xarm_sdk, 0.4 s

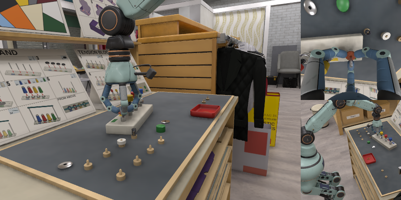R 578 50 62, 0 0 -100, 31 95 0, 21, tips 0 -19 132, 16 9 132, -17 10 132. Base. Camera 228 502 221, 48 -85 -21, -87 -49 -4
arm.set_servo_cartesian([577.7, 49.6, 62.0, 179.7, -0.1, 161.8])
arm.set_gripper_position(127)
arm.move_thumb(0.0, -19.0, 131.9)
arm.move_index(15.6, 8.7, 132.4)
arm.move_middle(-16.5, 9.5, 132.4)
base.move(0.0, 0.0, 0.0)

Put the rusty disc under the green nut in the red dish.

arm.set_servo_cartesian([577.3, 48.6, 116.7, 179.7, 0.0, 161.8])
arm.set_gripper_position(38)
arm.move_thumb(0.0, -16.6, 130.2)
arm.move_index(10.9, 7.0, 129.6)
arm.move_middle(-11.7, 7.2, 129.4)
base.move(-0.2, 0.1, 0.0)
